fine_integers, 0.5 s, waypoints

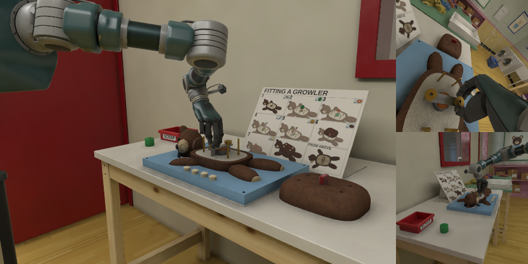R 454 -352 74, -1 -1 -100, -57 -82 1, 18, tips 16 30 124, 24 62 126, 6 64 125, -10 40 64, -21 39 57. Base. Camera -402 -799 308, 84 50 -20, 50 -86 -2
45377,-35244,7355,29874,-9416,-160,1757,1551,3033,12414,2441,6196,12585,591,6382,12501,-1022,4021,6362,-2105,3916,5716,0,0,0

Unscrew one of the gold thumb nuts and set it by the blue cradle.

45275,-35176,7295,31057,4749,-256,165,1645,4926,11723,2237,5081,12184,553,5573,12101,-1009,4111,5811,-2090,3946,5289,16,7,2
